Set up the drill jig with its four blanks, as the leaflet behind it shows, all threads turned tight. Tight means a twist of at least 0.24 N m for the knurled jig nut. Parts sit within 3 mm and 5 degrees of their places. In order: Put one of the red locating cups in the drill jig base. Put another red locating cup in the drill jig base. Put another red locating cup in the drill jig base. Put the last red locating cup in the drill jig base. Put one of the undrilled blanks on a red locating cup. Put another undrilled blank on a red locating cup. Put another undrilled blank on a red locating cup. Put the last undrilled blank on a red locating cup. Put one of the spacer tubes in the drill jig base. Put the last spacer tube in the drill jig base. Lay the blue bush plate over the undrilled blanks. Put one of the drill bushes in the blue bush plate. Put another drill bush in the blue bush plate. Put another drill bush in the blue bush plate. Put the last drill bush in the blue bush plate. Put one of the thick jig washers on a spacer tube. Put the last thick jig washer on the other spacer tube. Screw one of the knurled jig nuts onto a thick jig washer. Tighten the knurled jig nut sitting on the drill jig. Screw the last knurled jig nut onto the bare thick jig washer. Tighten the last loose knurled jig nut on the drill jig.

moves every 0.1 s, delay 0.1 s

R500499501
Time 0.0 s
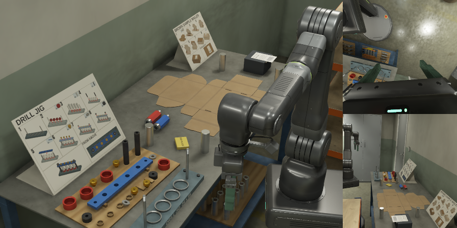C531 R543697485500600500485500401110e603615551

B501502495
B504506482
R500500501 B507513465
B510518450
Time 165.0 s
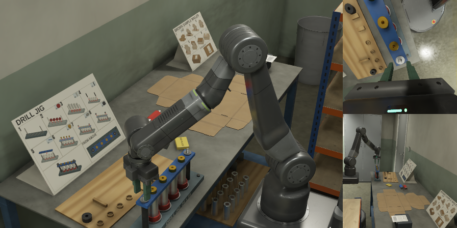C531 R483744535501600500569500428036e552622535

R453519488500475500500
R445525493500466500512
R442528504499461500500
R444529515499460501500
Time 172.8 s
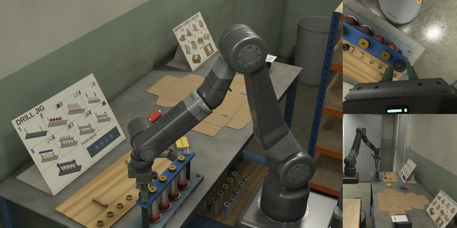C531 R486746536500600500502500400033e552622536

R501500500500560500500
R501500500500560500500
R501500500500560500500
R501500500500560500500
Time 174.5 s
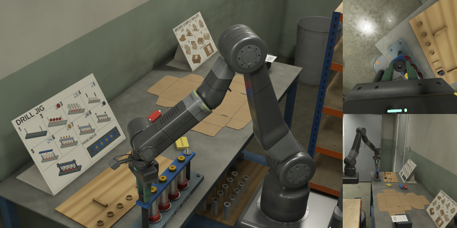C531 R485746536500600500451500587033e551622536

hold
R501499501500496500500
R501498501500475500500
R501497500500453500500
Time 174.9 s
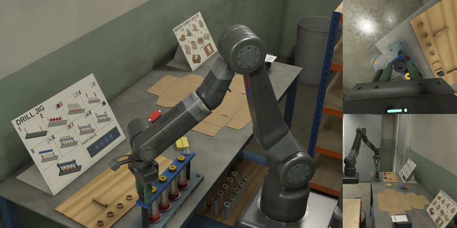C531 R486747536501600500445500584041e551623536

R501498500500443500500
R501499501500441500500
R501499501499440500500
R501499500499440500500
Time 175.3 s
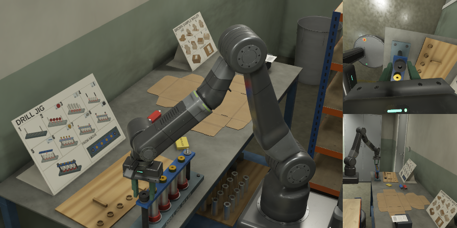C531 R486746536500600500401500516041e551622536

R501499500500440500500
R501500501500440500500
R501500501500440500500
R501500501500441500500
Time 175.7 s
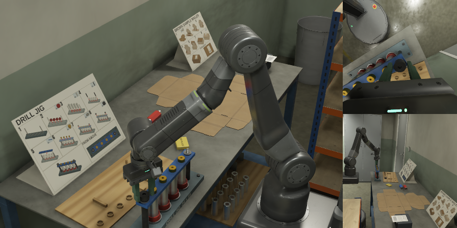C531 R486746536500600500425500434041e551622536

R501499500500441500500
R501499500500440500500
R501499500500440500500
R501500501500440500500
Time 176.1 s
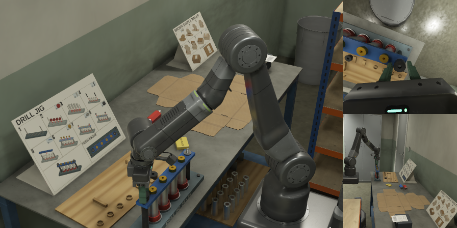C531 R486746536500600500503500400041e551622536

R501500501500440500500
R501499501500440500500
R501499500500440500500
R501499500500441500500
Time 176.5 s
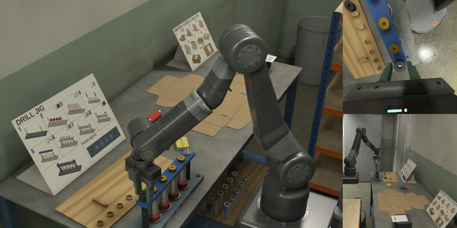C531 R486746536500600500579500439041e552622536

R501500500500441500500
R501499501500440500500
R501499501500440500500
R501499500500440500500
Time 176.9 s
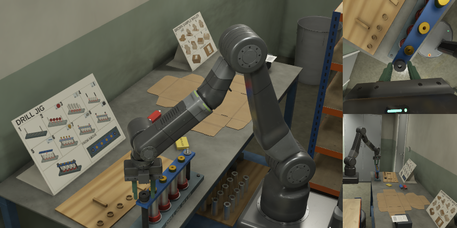C531 R486746536500600500598500522041e552622536

R501500500500440500500
R501500501500440500500
R501499501500441500500
R501499500500445500485
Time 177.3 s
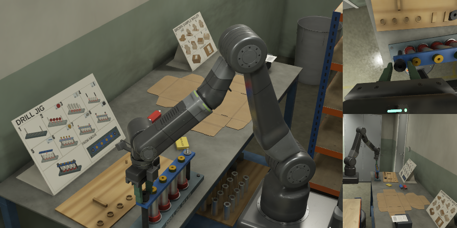C531 R486746536500600500546500589041e551622536

R501499500499464500500
hold
R501500501500498500500
hold
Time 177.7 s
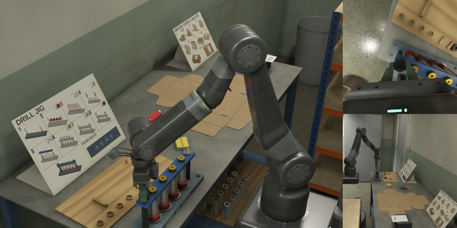C531 R486746536500600500505500600033e551622536

hold
R501500500500504500500
R501500500500525500504
R501500500500547500500
R501500500500558500500
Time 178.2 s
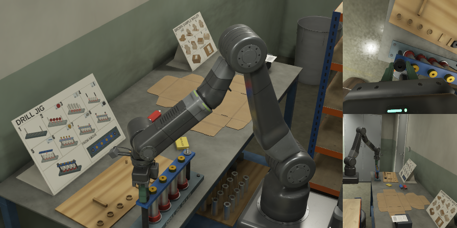C531 R486746536500600500519500598033e551622536

R501500500500560500500
R501500500500560500500
R501500500500560500500
R501500500500560500500
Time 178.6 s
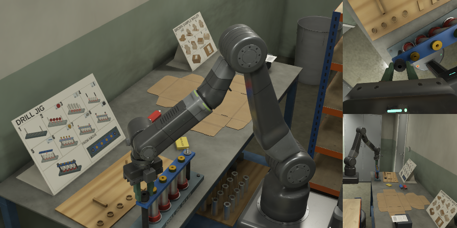C531 R486746536500600500587500549033e552622536

R501500500500561500500
R501500500500561500500
R501500500500560500500
R501500500500560500500
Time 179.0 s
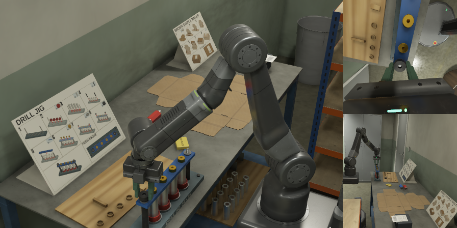C531 R485746536500600500593500463033e552622536

R501500500500560500500
R501500500500560500500
R502500500500560500500
R502500500500561500500
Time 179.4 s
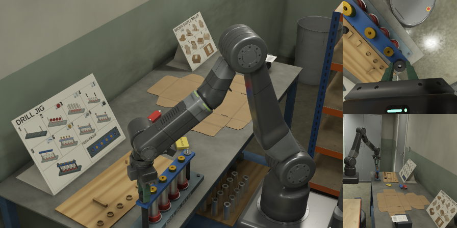C531 R485746536500600500531500405033e552622536

R502500500500561500500
R502500500500560500500
R502500500500560500500
R502500500499560500500
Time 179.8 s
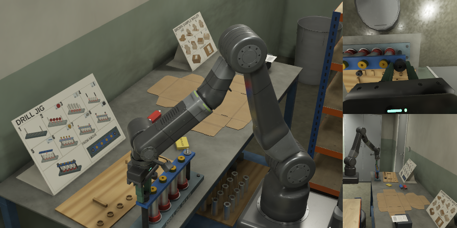C531 R485746536500600501446500416033e551622536

R501500500499561500500
R501500500500561500500
R501500500500560500500
R501500500500560500500
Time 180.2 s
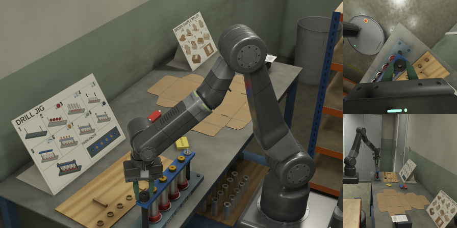C531 R485746536500600500401500489033e551622536

R501500500500560500500
R501500500500560500500
R501500500500557500500
R501500500500536500500
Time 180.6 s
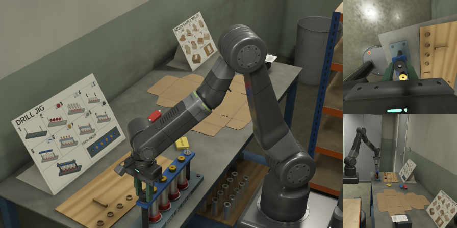C531 R486746536500600500428500570033e551622536

R501500500500513500500
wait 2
R501500500500500500510
R501500500500500500507
hold
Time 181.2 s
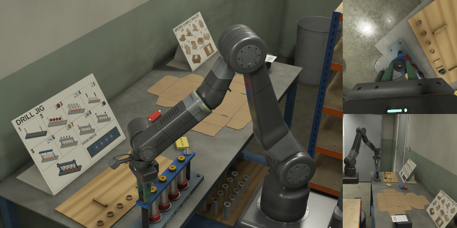C531 R486746536500600500454500589033e551622536

hold
hold
hold
R501499501500496500500
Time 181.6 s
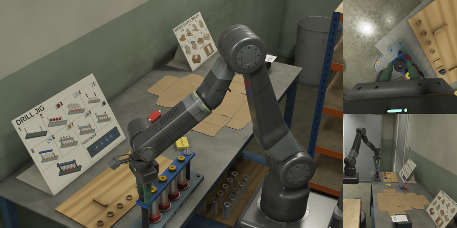C531 R486747536500600500454500589040e551623536

R501498500500476500500
R501498500500454500500
R501498500500442500500
R501499501499440500500
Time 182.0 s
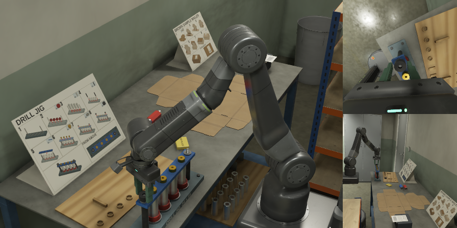C531 R486746536501600500427500568040e551622536

R501499501499440500500
R501500501500440500500
R501500500500439500500
R501500500500439500500
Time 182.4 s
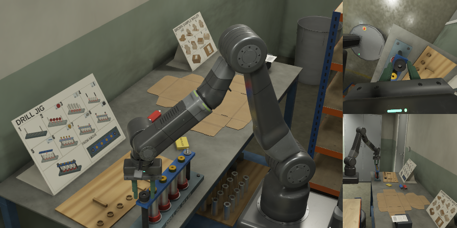C531 R486746536500600500401500487040e551622536

R501499501500440500500
R501499501500440500500
R501499501499440500500
R501499500499440500500
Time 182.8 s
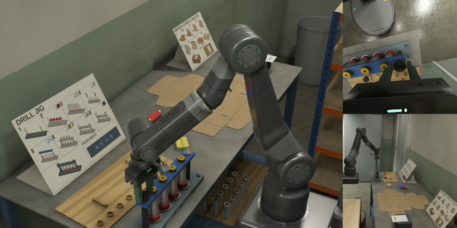C531 R486746536500600501448501415040e552622536

R501499500500440500500
R501500500500440500500
R501500501500440500500
R501499501500440500500
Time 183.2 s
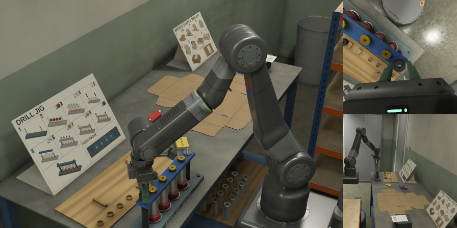C531 R486746536500600500533500406040e551622536

R501499501500440501500
R501500500500439501500
R501500500500439500500
R501499500500440500500
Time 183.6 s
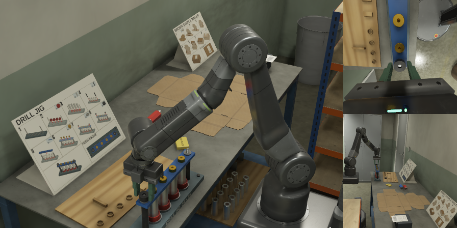C531 R486746536500600500594500466040e552622536

R501499501500440500500
R501499501500440500500
R501500501500440500500
R501500500500440500500
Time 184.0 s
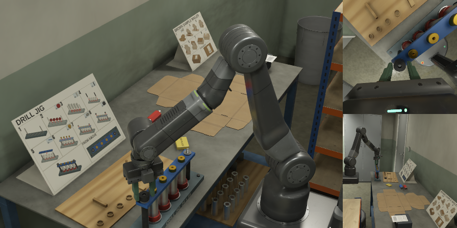C531 R486746536500600500586500551040e552622536

R501499500500440500500
R501499500500444500486
R501499501500464501500
hold
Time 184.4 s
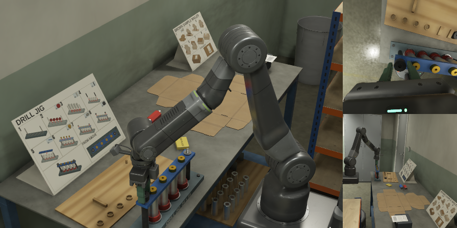C531 R486746536500600500517500599040e551622536

R501499501499498500500
hold
hold
R501500500500504500500
